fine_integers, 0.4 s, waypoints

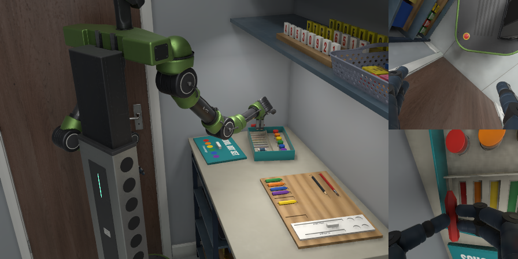R 790 -91 931, 29 28 -91, -66 -63 -41, 7, tips 0 -12 128, 12 12 131, -12 12 131. L 128 221 768, 21 0 -98, -98 0 -21, 126, tips 0 75 145, 12 -74 147, -12 -74 147. Base. Camera -926 -1320 1857, 64 65 -41, 70 -72 -4
78984,-9104,93095,-25267,10755,-2243,708,0,-1248,12829,1151,1189,13058,-1152,1151,13096,12798,22138,76806,-21089,21107,-2247,12610,0,7519,14543,1151,-7408,14653,-1152,-7408,14653,0,0,0

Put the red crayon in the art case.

79240,-9011,89221,-25328,10718,-2281,0,0,-963,12719,1151,906,12890,-1151,783,12910,12794,22140,76802,-21083,21095,-2292,12610,0,7519,14543,1152,-7410,14652,-1152,-7410,14652,1,-18,2
